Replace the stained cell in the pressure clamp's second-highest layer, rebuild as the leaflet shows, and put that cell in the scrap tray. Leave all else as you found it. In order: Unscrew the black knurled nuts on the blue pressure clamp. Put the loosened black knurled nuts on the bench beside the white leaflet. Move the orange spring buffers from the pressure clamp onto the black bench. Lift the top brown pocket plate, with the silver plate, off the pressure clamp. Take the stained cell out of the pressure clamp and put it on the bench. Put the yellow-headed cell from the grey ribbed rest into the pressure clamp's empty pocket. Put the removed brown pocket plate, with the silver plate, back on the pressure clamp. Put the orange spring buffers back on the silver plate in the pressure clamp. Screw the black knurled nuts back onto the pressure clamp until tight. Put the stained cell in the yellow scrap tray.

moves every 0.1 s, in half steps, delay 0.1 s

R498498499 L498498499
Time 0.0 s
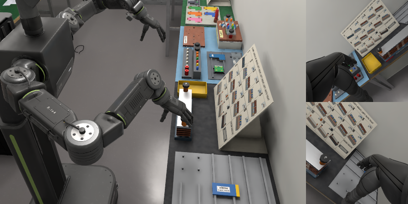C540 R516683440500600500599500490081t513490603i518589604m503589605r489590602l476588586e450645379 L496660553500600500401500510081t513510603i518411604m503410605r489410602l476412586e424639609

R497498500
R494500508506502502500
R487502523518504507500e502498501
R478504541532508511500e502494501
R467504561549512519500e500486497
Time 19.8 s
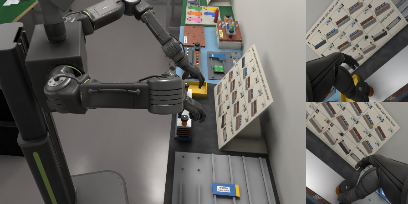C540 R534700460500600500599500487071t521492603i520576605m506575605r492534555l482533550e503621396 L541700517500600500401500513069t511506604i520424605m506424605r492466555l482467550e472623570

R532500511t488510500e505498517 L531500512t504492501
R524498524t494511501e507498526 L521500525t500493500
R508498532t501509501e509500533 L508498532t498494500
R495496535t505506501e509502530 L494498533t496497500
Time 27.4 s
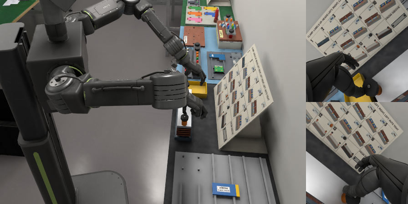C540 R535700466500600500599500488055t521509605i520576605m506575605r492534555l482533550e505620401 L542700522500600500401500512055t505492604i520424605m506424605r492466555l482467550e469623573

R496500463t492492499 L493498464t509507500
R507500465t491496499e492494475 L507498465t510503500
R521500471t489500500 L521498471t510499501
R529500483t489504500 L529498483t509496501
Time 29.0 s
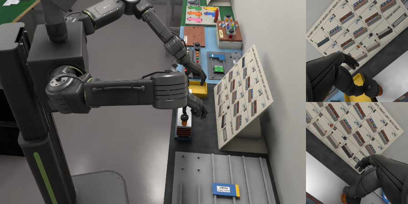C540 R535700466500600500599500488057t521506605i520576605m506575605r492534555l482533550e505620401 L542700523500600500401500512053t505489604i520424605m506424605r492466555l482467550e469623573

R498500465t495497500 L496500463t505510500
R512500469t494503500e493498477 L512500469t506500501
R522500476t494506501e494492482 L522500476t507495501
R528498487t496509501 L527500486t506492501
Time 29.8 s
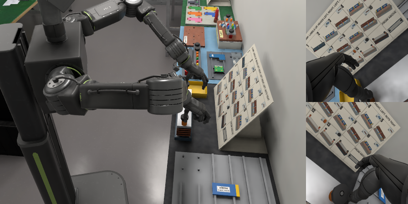C540 R538700459500600500599500488059t508504604i520576605m506575605r492534555l482533550e503620397 L545700516500600500401500512063t519500604i520424605m506424605r492466555l482467550e474624568

R497498536t506500500 L497498536t493497500
R482498532t506497500 L482498532t493501500
R472498526t504493500 L472500526t494506500
R466500514t502490500 L465500515t496509500
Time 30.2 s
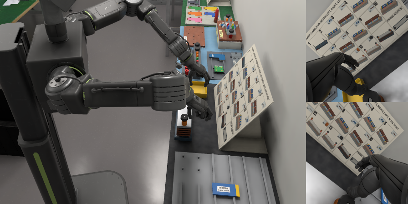C540 R540700464500600500599500488051t514513604i520576605m506575605r492534555l482533550e504620401 L547700521500600500401500512050t513487604i520424605m506424605r492466555l482467550e472623569

R463500501t499489500 L462500503t499511500
R467500487t496490500 L467498487t502511500
R472500478t494493499 L472498478t505508500
R472500480t494497499 L473500479t505504500
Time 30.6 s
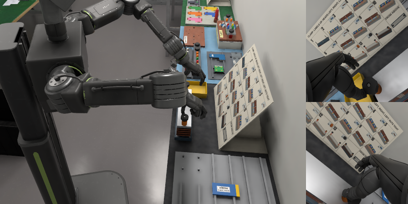C540 R535700466500600500599500487061t518502605i520576605m506575605r492534555l482533550e505620402 L542700523500600500401500513060t507497604i520424605m506424605r492466555l482467550e469623573

R470500489t495500500e498496493 L469500488t505501500
R466498498t496502500e499488504 L466498498t504499500
R465494502t500503501e498482512 L465496502t501497500
R472494503t501504501e498484512 L472494503t500496501e490492510
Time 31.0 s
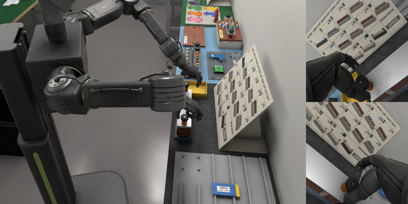C540 R530700463500600500599500488064t511499604i520576605m506575605r492534555l482533550e504620400 L538700520500600500401500513064t513501604i520424605m506424605r492466555l482467550e468623574

hold
Rt501502500
hold
hold
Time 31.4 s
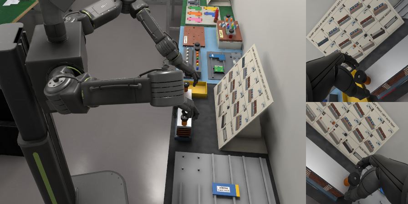C540 R527700464500600500599500488061t512503605i520576605m506575605r492534555l482533550e504618401 L534700520500600500401500512061t513497605i520424605m506424605r492466555l482467550e467622575

hold
Rt500502500i500497500m500497500 Lt500499500i500503500m499503500
Rt500508500i500491500m500492500 L497500500t500493500i500509500m499508500
Rt500512500i500488500m500488500 Lt499490500i500512500m500512500
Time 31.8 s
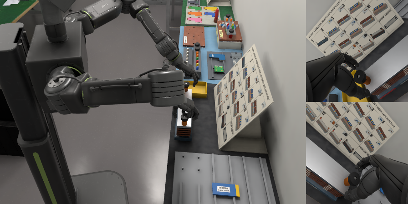C540 R527700464500600500599500488058t513504605i520574605m506574605r492534555l482533550e504618401 L534700520500600500401500512059t513497605i520426605m505425605r492466555l482467550e467622575

Rt500511500i500488500m500488500 Lt499490500i500512500m500512500
Rt500511500i500488500m500488500 Lt500490500i500512500m500512500
R498498499t500510500i500488500m500488500 L498496499t500491500i500512500m500512500
R498486499t500510500i500494500m500494500 L497482498t500490500i500505500m500510500
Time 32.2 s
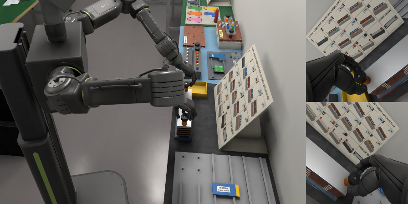C540 R527700464500600500599500488030t513517605i520560605m506560606r492534555l482533550e504618401 L534700521500600500401500512032t513485605i520441605m505440605r492466555l482467550e467622575

R501472498t500500499i500499499m500499499 L499468494t500492500m500501500
R513458493t501505498i499497499m499497498r500500499l500500499 L513456477500506500500t501496499i499503499m500502499
R534452483t501511497i499495498m499494497r500500497l501500498 L532454454500512500500t501491497i499506498m500504497r500500498l500500498
R568466470t501514496i499494498e487484469 L557466423500520500500t502487496i499508498m500508497l501500498e552482434
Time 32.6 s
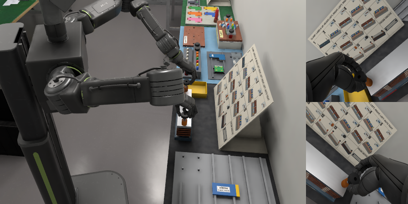C540 R528696464500600500599500488027t513518604i520557605m505557605r492534555l482533550e503616400 L535695519500600500401500514026t512482605i520443606m505443606r492466555l482467550e466621575

R598486458t501515496i499492498m500492497l501500498e491498470 L576484399500524500500t502486496m500507497r500500497e568496411
R610518452r500500498l500500498e498518478 L584506385500528500500t502484496i499509498m500508498l501499498e577514395
R605546456t500514497m500492498r500500498e507548482 L582526384500528500500r500500498e573534389
R579580466r500500498l500500498e513576490 L570560400498524499500i498510498r500500498l500500498e564558398
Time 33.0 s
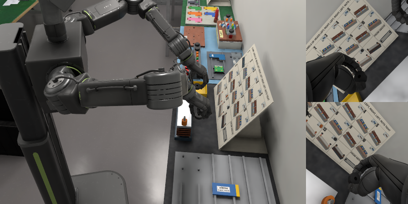C540 R542694458500600500599500488024t513520604i520557605m505557605r492534552l483533547e502615395 L547694505499600500404499526024t512481604i521444605m506444605r492466552l482467547e475619564

R550608476e517590504 L555592421500520497500r500500498l500500498e551578410
R523624488r499500498l501501498 L534622451e538594430
R507626495e513602513 L516634474r500500498l500500498e521608455
R500610500e508592512 L503626493e508606473
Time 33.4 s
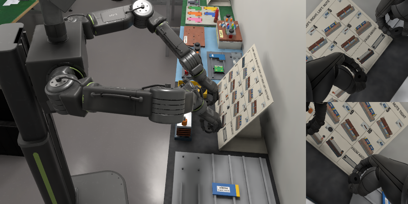C540 R551710454499600500599501488024t513520604i520556605m505557605r492534550l483533545e504626395 L556707492499600501407499536024t512481604i520444606m506444605r492466550l482466545e484629549

R496588502r500501498l500500499 L498606499e498596486
R494562501 L496576502r500499498l500499499e498580490
R494540501 L496550502e493556497
Rr500501499l500501499 L496528502
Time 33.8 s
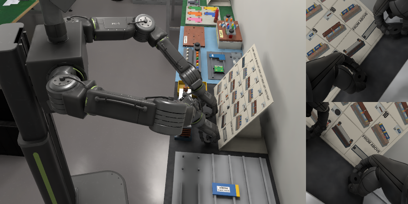C540 R551724454500600500599500488024t513520604i520556605m505557605r492535548l482534544e505638397 L556723492499600501407499537024t512481604i520444606m506444605r492466548l482466544e485643546

hold
L497504500498500499500
hold
R499500502
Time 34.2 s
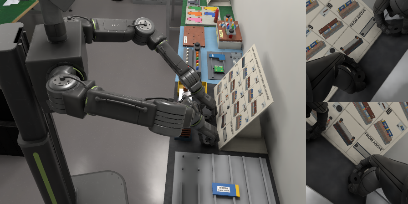C540 R551726454500600500599500488024t513520604i520556605m505557605r492535547l482535543e505640397 L556725492500600500407500537024t512481604i520444606m506444605r492465548l482466543e485647546

hold
Rt500511498i499495499m500495498 Lt502488497i499507498m499505498r500499500
Rt500504500i500498500m500498500 Lt501496499i500502499m500502499
Rt500499500i500501500m500501500 Lt500501500i500499500m500499500r500501500
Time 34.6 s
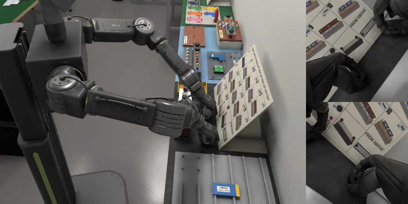C540 R551726454500600500599500488025t513519604i520556605m505557605r492535547l482535543e505640397 L556725492500600500407500537024t512481604i520445606m505444605r492465548l482466543e485647546

Rt500499500i500501500m500501500 Lt500501500i500498500m501498500r500501500
R498496499t500498500i500502500m500502500 L497498500t500501500i500498500m500498500
R498482499t500498500i500503500m500503500 L497484500t500502500i500497500m500497500
R498462499t500495500i500506500m500507500r500500501l500500501 L497464500t500505500i500493500m500493500r500500501l500500501
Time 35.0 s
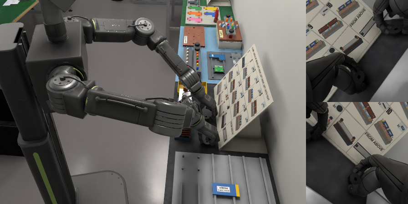C540 R551726454500600500599500488029t513517605i520558605m505559606r492535547l482535543e505640397 L556726492500600500407500537028t512483604i520442606m506442605r492466548l482466543e485647546

R497428500t500493500i500509500m500509500l501498502 L496434502t501509500i500489500m500490500l500501503
R497398500t500495500r500499505l500499504 L495406503t501507500r500501505
R493374502r500499504l500499503e490428477 L491380508500498500500t501502500i500495500l501501505e495428529
R484364507e489422481 L485368516500496500500e487418536
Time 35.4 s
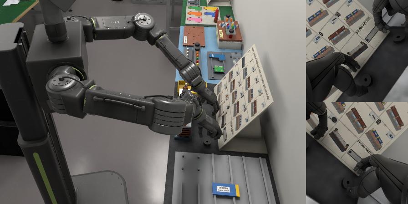C540 R551715454500600500599500488044t512511605i520567605m505567606r492535550l482533546e504635395 L556716492500600500407500536046t512491604i520432606m506433605r492467551l482466546e484643548

R455374518r500500502l500500501e489426488 L467376538500490500500r500500502
R424396531l500500501e491438498 L450394562502484501500r500500502
R391434543r500500502l500500501e497434523 L431426586500478503500l500500501
R378470551l500500501e502434548 L420456603500474503500
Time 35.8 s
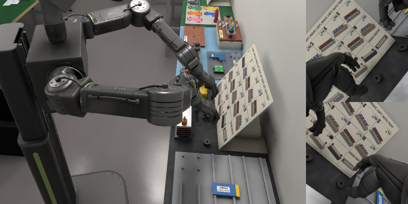C540 R544696457501600500599499488045t512511605i520568605m505568606r492534553l482533548e502624392 L551697498501600500405501531045t513489604i520431606m505432605r492467554l482467549e481630557

R393516545r500500502l500500501e511462560 L413480612499472502500r500499501
R419554530l500500501e516500557 L413500612499472502500
R453568517l501500501e517526542 L429530589500478500500
R477564507l501500502e514534527 L451560561500486503500
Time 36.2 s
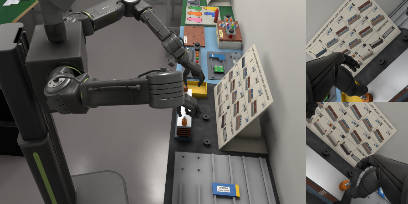C540 R529699463501600500599499488045t512511605i520568605m505568606r492534555l482533549e503617399 L539694515501600499401501517045t513489604i520431606m505432605r492466555l482467550e470625572

R492542501l501500501 L472570532
L487560513502496501500
L493538505
R496500499 L494520501
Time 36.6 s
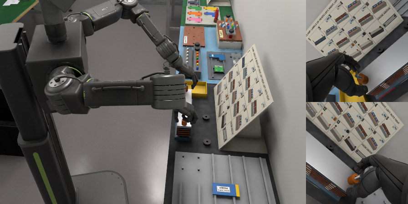C540 R527705464500600500599500488045t512511605i520568605m505568606r492534555l482533550e505621402 L534704520500600500401500513045t513489604i520431606m505432605r492466555l482467550e466630577

L496506499500500500500
hold
L498500499
hold
Rt500503500i500497500m500496499 Lt500497500i500503500m500503500
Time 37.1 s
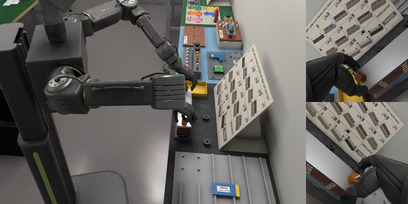C540 R527705464500600500599500488045t512511605i520568605m505568606r492534555l482533550e505621402 L534705520500600500401500512045t513489604i520431606m505432605r492466555l482467550e466632577

Rt500508500i500492500m500491499 Lt500491500i500508500m500509500
Rt500512500i500488500m500487500 Lt500488500i500512500m500512500
Rt500512500i500488500m500488500 Lt500489500i499513500m500512500
Rt500511500i500488500m500488500 Lt500490500i499514500m500513500
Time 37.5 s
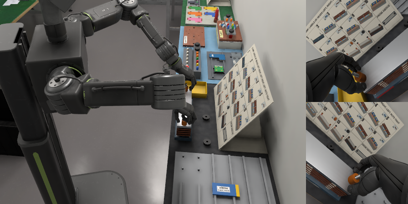C540 R527705464500600500599500488027t512519605i520559605m505558605r492534555l482533550e505621402 L534705520500600500401500512027t513481605i520440606m505441606r492466555l482467550e466632577

Rt500510500i500494500m500494500 Lt500491500i500507500m500506500
R498496499t500499500i500496500m500500499 L498496499t500502500
R498484499t501505498i499498499m500498498 L498484499t500497498i500503498m500502498
R498468499t501509496i499495498m500495497r500500498l500500498 L498466499t501492497i499506498m499504498r500500498l500500498
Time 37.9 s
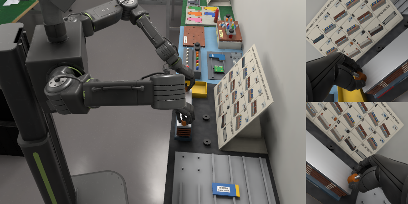C540 R527705464500600500599500488017t512523605i521552606m505553606r492534555l482533550e505621402 L534705520500600500401500512017t513477605i520448606m506447606r492466555l482467550e466632577

R498450499t501512496m500494498e491464493 L498448499t501487496i499507497m499506497
R500436497t501508498m500496499r500500498e486450492 L498434496r500500497
R507430491i499496499r500500498l500500498e483448483 L504430485500502500500l501500498
R523434478r500500498e478452473 L515434468500506500500t502488497r500500498
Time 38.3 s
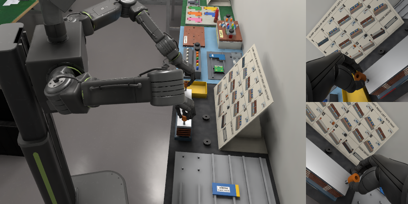C540 R527698464500600500599500488015t513524604i520552605m505552605r492534553l482533548e504617401 L534698520500600500401500512015t512476604i521449605m505449605r492466553l482467548e465628578

R553454453r500500498l500500498 L534452435500512500500r500500498l501500498
R582478430 L550474402500518500500r499500498l500500498
R599508415r500500498l500501498 L563490379500522500500e576498405
R601534412e490554436 L568502367500524500500i498507498r500500498l500500498e577508390
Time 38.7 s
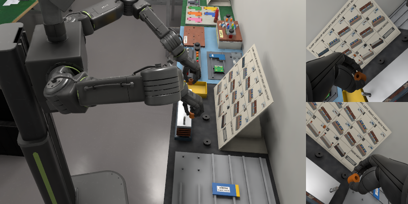C540 R536691457500600500599500488016t513524604i520552606m505552605r492534551l482533546e500611395 L540691511500600500402500519015t513476604i521449605m505449605r492466550l483467546e469624573

R583570425t501510497i499495498m500495498r500500498l500501498e499584450 L568516367501526498500e574520385
R559602445t501511497i499494498r500500498e507610465 L564536375500524497500e565538383
R533628468t501512497m500494498l500501498 L552568396500520497500r500499499l500499499e551556398
R515638484r499501499 L538602423498514499500e540574412
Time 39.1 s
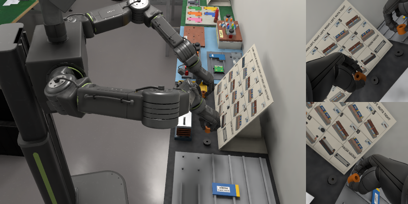C540 R549702446499600500599501488015t513524604i520552605m505552605r492534549l482534544e499621386 L551694491499600501405499532015t513476604i520449605m505449605r492466549l482467544e481626556

R502626494 L521626455e524588435
R497604500r500501499 L509636479e513590452
R495572503 L501624493500502497500r499499499l500499499e505582465
R495546503 L497606500e501572473
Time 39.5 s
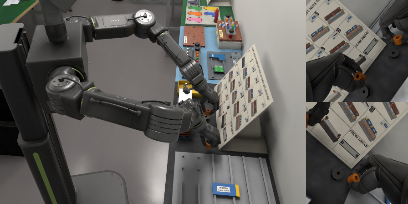C540 R550721444500600500599500488015t513524604i520552605m506552605r492535548l482535543e501635388 L555712483499600500407499536015t513476604i520449605m505449605r492465548l482466543e486638544

R495524503 L496576502e498550480
R497512500 L496550502
L496526502t501490497i499505498r500499499
Lt500491498i499504499m501504499r500499500
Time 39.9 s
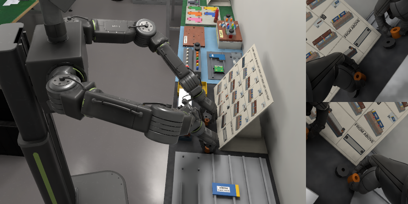C540 R550725445500600500599500488015t513524604i520552605m506552605r492535547l482535543e502638389 L555724483500600500407499537015t513476604i520449605m505449605r491465547l482465543e486646540

hold
hold
Li499505499
hold
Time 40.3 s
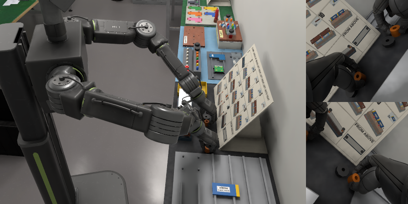C540 R550725445500600500599500488015t513524604i520552605m506552605r492535547l482535543e502639389 L555725483500600500407500536015t513476604i520449606m506448606r491464547l482465543e486647540

hold
hold
hold
L498500503
hold
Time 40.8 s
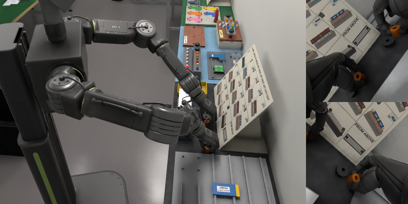C540 R550725445500600500599500488015t513524604i520552605m506552605r492535547l482535543e502639389 L555725483500600500407500536015t512476604i520449606m506448606r491464547l482465543e486647540

hold
hold
Rt501509498i499496499m499496499r499501500 Lt501493499i499503499m499503499
Rt500503499i500499499m500499499r500501500 Lt500498500i500501500m500501500
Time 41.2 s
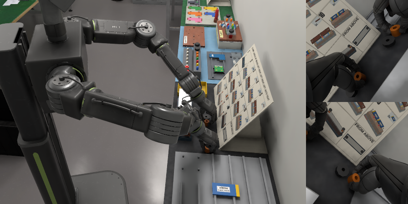C540 R550725445500600500599500488015t513524604i520552605m506552605r492535547l482535543e502639389 L555725483500600500407500537015t512476604i520449606m506448606r491464547l482465543e486647540

Rt500499500i500501500m500501500r500499500 Lt500501500i500499500m500499500
R499496502t500499500i500501500r500499500 L499496502t500501500i500499500
R499484502t500498500i500502500m500502500 L497486500t500502500i500498500m500498500
R499464502t500498500i500503500m500503500 L497468500t500502500i500497500m500497500
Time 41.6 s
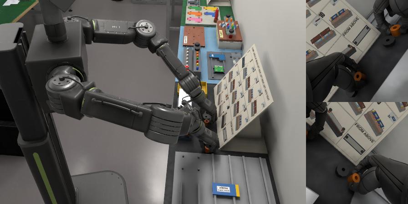C540 R550725445500600500599500488018t513523604i520553605m505553605r492535547l482535543e502639389 L555725483500600500407500536018t512478605i520448606m506447606r491464547l482465543e486647540

R498434503t500494500i500506500m500507500r500500501l500499501 L496438502t500505500i500493500m500493500r500501501l500501501
R497406507t500490500i500511500m500512500 L495414506t500510500i500488500m500489500r500500503
R492394532500494500500t500486500i500515500m500515500r500499505l500498504 L493396525500498500500t500515500i500484500m500485500r500501504l500502504e493434541
R488398562500490500500t500483500i500518500m500517500r500499504e507446523 L487396548500494500500t500517499i500483499m500483499e486432556
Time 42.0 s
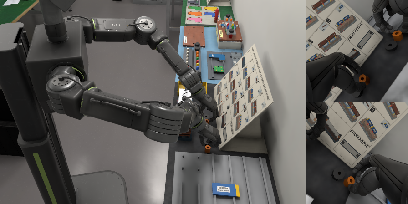C540 R550718445500600500599500488030t513518605i520559605m505560605r492535548l482534543e501635387 L555718483500600500407500536029t512483605i520441606m506440606r491464548l482466543e486643543

R484424597500486500500t500484500i500516500m500516500l501498504e519460556 L481420582500490500500t500517499i500484499m500484499r500502504l501502503e476440575
R479454622499482502500t500490500r500500502l501500504e527476581 L473448607499488502500t501510499r500501504l501500504
R465476631499482502500e529492592 L453474616499486502500t501504500r500501503
R444490624500482500500r500500502e524500588 L431488609499488502500
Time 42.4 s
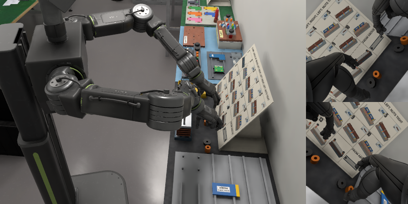C540 R548705457500600500600500494067t512499605i520579605m505579605r492534552l482532548e503628393 L553705493500600500405500533068t512501604i520421605m506421605r491466553l482468547e483633553

R413496597500486500500r500500502l500500501e516502567 L402498581r500500501l500500501
R390504563e510504549 L389508552
R401526534 L405530526
R429550515r500500501 L434552512
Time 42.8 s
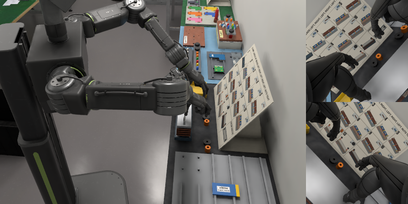C540 R538704474500600499600500502070t512498605i520580605m505581605r492534555l482533550e506627404 L541703507501600500404501528069t513502604i520420605m506420605r491466555l482467550e474631569

R462560506 L466558504
R483552502 L487552500
R493534499 L494532501
L496516499
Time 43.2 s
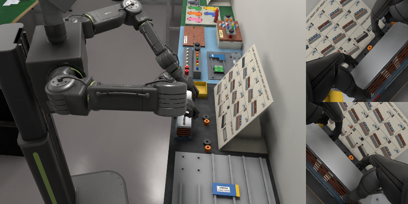C540 R529711476500600499600500503070t512498605i520580605m505581605r492534555l482533550e507632408 L533711509500600500404500528069t513502604i520420605m506420605r491466555l482467550e471636572

hold
hold
hold
hold
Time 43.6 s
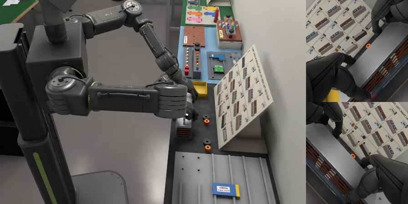C540 R529713476500600500600500503070t512498605i520580605m505581605r492534555l482533550e507634408 L533713509500600500404500528069t513502604i520420605m506420605r491466555l482467550e471637572

hold
L497498498
L498498496
hold
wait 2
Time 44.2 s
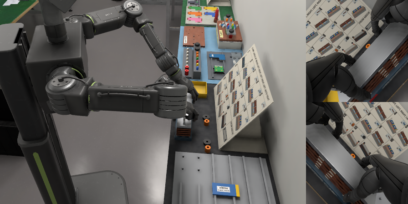C540 R529713476500600500600500503070t512498605i520580605m505581605r492534555l482533550e507634408 L533713508500600500404500528069t513502604i520420605m506420605r491466555l482467550e471637572

Rt500502500i499497500m500497500 Lt500496500i500503500m499503500
Rt500507500i499492500m500492500 Lt500491500i500509500m499509500
Rt500511500i500488500m500488500 Lt500487500i500513500m500512500
Rt500510500i500489500m500488500 Lt499487500i500513500m500512500
Rt500502500i500502500m500488500 Lt499500500i500499500m500512500
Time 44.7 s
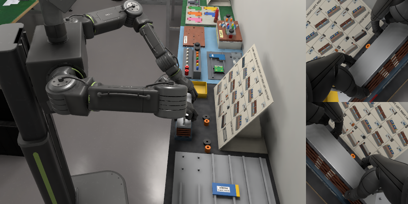C540 R529713476500600500600500503056t513504605i520574605m505572605r492534555l482533550e507634408 L533713508500600500404500528055t513495604i520427605m505428605r491466555l482467550e471637572

Rt500507500i499497500m500498499 Lt500486499i499506500m500505499r500500499l500500499
Rt501522498i499490500m500492498r500500498l500500498 Lt501470495i499513499m500510497r500500497l500500498
Rt502537493i499482499m499485496 Lt503458490i498520498m500516495l501500498
Rt502538491i499481498m499482495r500500497l501500498 Lt503461491l501499498
Rt502538490i499479497m499480495l501501498 Lt502461490i499522497m499519495r500500498l501499498
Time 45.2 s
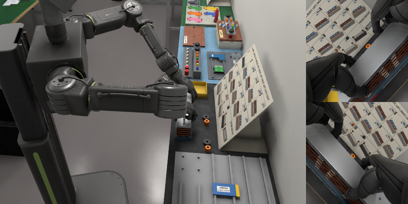C540 R529713476500600500600500502053t513506605i520573606m505571605r492534554l482533549e507634408 L533713508500600500404500527053t513493604i520427605m505429605r492466553l482467548e471638572

Rr500500498 Lr500500498
R498492499r500500498l500500498 L498492499t502461489r500500498l500500498
R497488500r500500498l500500498 L498488499
R497486500 L498486499r500500498l500500498
Rm500481495r500500498l500500498
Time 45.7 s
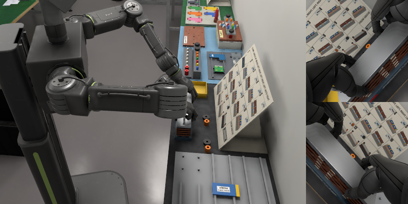C540 R529713476500600500600500502053t513507605i520573605m505571605r492534551l482533546e507634408 L533713508500600500404500527052t514493605i520427605m505429605r492466551l482466546e471637572

hold
Lm500519495r500499498l500499499
Rt501538490r500501498l500501499
hold
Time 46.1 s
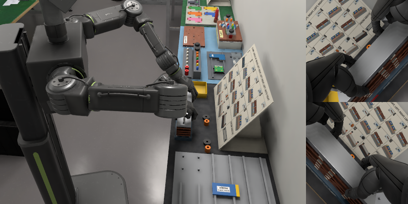C540 R529712476500600500600500502053t513507605i519573605m505571605r492533549l482533544e507633408 L533712508500600500404500527052t514493605i520427605m505429605r492466548l482466544e471637572

R498494499 L497494500
R498484499 L497484500
R498470499t500538490r499501499l500501499 L498470499
R497454500e497466498 L498454499e500466503
R497442500e496448502 L498442499
